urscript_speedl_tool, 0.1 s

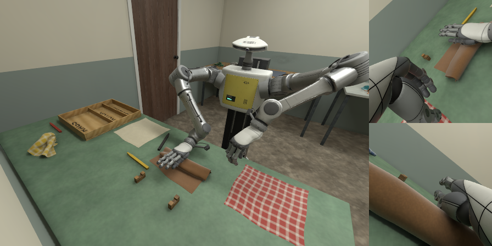R -29 595 575, -37 79 -49, -47 -61 -63, 40, tips 30 104 101, 28 154 105, 5 166 110, -19 156 105. L 232 466 537, 0 100 0, 88 0 47, 32, tips 15 -27 134, 25 -75 135, 6 -75 136, -11 -75 132. Base. Camera 1410, 1 50 87, 100 -3 0

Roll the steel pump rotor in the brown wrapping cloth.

speedl(in_tool([0.001, 0.024, 0.020, 0.00, 0.00, 0.00]), a=5) # right
rq_move(155) # right
set_thumb([0.000, 0.000, 0.000]) # right
set_index([0.000, 0.000, 0.000]) # right
set_middle([0.000, 0.000, 0.000]) # right
set_ring([0.000, 0.000, 0.000]) # right
speedl(in_tool([0.000, 0.000, 0.000, 0.00, 0.00, 0.00]), a=5) # left
rq_move(177) # left
set_thumb([0.000, 0.000, 0.000]) # left
set_index([0.000, 0.000, 0.000]) # left
set_middle([0.000, 0.000, 0.000]) # left
set_ring([0.000, 0.000, 0.000]) # left
set_base([0.000, 0.000, 0.00])
